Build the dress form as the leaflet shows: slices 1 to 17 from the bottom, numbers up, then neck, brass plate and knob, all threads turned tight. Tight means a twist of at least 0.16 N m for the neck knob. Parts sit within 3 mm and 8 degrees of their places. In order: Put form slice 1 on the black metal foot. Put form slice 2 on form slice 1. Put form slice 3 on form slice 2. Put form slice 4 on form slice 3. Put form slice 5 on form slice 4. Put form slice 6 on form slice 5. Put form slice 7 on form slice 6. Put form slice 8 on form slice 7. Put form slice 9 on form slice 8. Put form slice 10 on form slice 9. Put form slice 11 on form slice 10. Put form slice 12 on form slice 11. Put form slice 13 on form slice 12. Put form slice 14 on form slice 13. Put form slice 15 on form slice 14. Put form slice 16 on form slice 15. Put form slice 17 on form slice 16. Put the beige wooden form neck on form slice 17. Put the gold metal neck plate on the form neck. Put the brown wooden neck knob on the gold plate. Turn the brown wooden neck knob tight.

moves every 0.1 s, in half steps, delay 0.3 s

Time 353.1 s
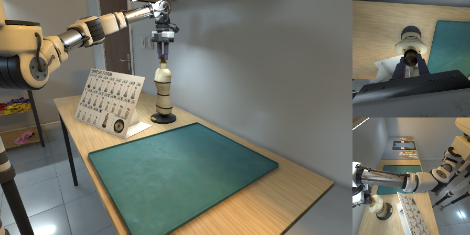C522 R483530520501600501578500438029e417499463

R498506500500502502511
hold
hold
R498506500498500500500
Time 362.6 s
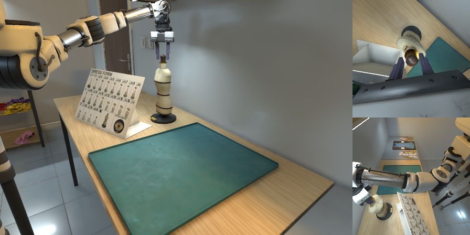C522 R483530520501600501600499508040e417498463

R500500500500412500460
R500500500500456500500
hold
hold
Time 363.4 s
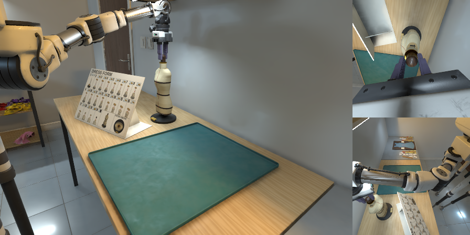C522 R483530520500600501553499585029e417497463

R500502498500524500500
R500506498500566500500
R500506498498576500500
R500506496498546502500
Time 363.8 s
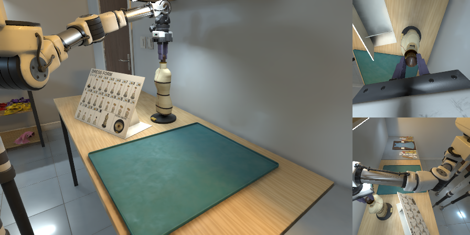C522 R483530520500600501557499582028e417497463

R500506496
hold
hold
R500506496498548500500e494498500
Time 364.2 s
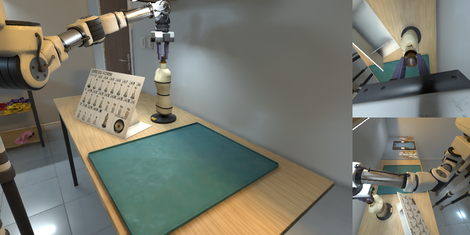C522 R483530520500600502581499559028e417498463

R500506496498590500500
R498506496500600500500
R498506498500592502500e496504500
R496506498500586502500
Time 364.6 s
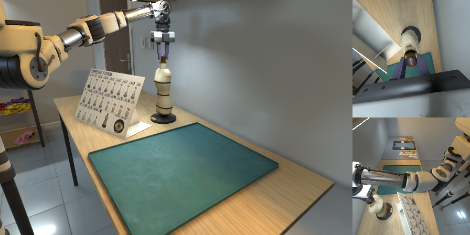C522 R483530520501600501595499532029e417498463

R496504500500580502500
R496504500498552500500
R498504500498524500500
R496504500500508502500
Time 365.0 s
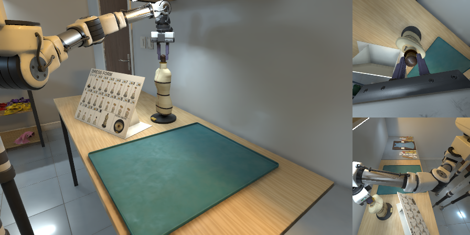C522 R483531520501600502596500472029e416499463

hold
R496504500500502502540
R496504500500502502540
R496504500500502502540
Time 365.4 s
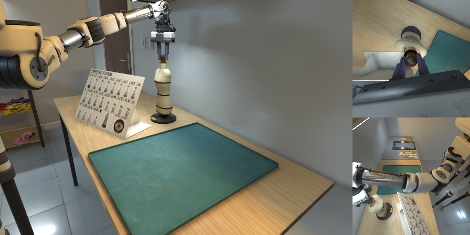C522 R483531520501600501593499463028e416499464

R496504500500502502540
R498502500500502500536
hold
hold
hold
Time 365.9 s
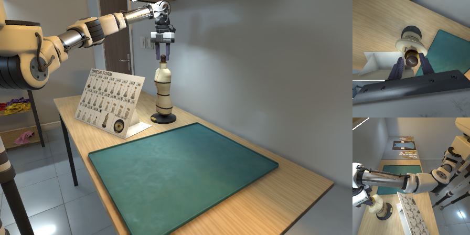C522 R483531520501600501593500463056e416499464

R500500498
R497500490
R490500477e468492502
R483502453e446494506
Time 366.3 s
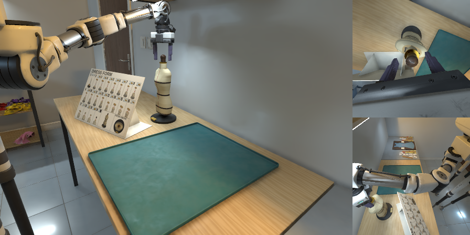C522 R483531520501600501593500462070e416499464

R479502427
R478504403
R476508385e422488495
R478510375e427472487
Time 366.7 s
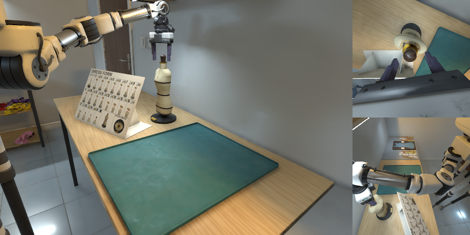C522 R480532512501600501593500462070e405499465

R479510371e439478486
R482512373e453490489
R484512377e465494492
R487510393e476494494
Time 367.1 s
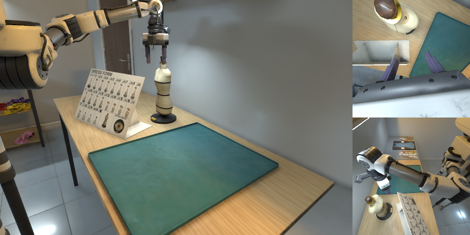C522 R476533488501600502593500462070e389496463

R490508410e486494495
R494506438
R495502462
R499500484498500500500
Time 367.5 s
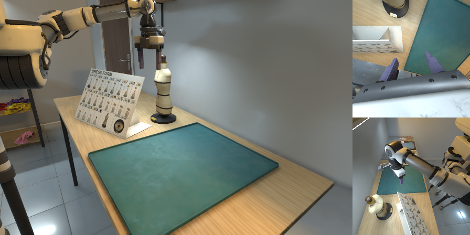C522 R473536464501600502593500462070e383494461

hold
hold
hold
hold
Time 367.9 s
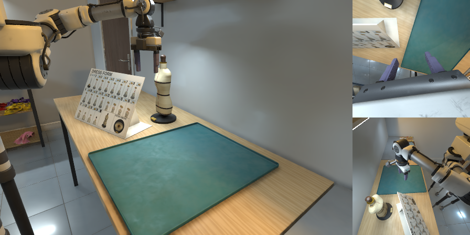C522 R472536457501600501593499462070e382494461

hold
hold
hold
hold
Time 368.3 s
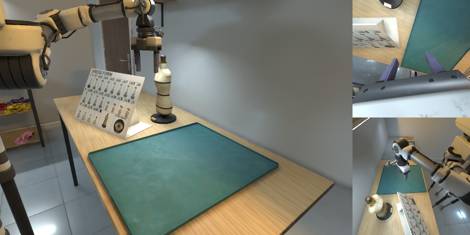C522 R472536457501600501593499462070e382494461

hold
hold
hold
hold
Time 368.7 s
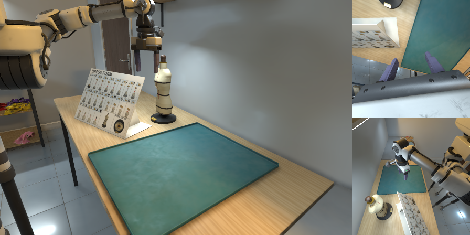C522 R472536457501600501593499462070e382494461

done
